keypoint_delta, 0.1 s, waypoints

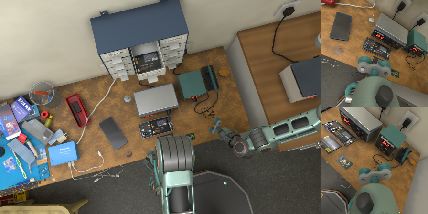R 238 1169 173, -49 64 60, 38 -46 80, 40. L -23 1149 54, -15 69 70, 90 -19 38, 40. Camera 1281, 0 98 21, 100 0 0

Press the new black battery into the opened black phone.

done
